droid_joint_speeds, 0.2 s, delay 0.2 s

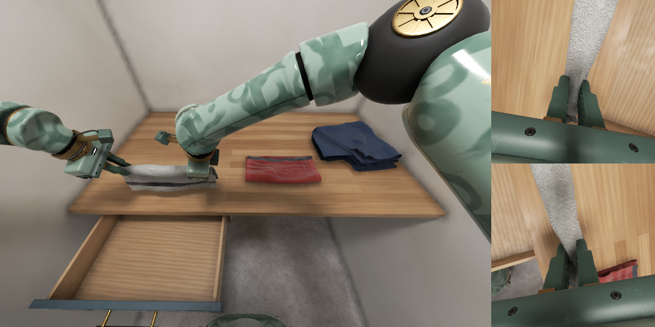R joints 125 -10 -121 86 112 -54 17, 495 132 961, 34 21 -92, 94 0 34, 11. L joints -22 127 7 112 -70 36 100, 495 360 964, 33 -22 -92, -94 2 -34, 12. Torso joints 289. Base. Head 0 46. Camera 167 0 1326, 70 0 -72, 0 -100 0

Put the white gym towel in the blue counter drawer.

[0.00, -0.17, 0.20, 0.32, -0.21, -0.20, 0.68, 0.93, 0.87, -0.12, -0.96, 0.48, -0.24, -0.08, 0.00, 0.92, -0.004, 0.000, 0.000, 0.00, 0.00, 0.00]
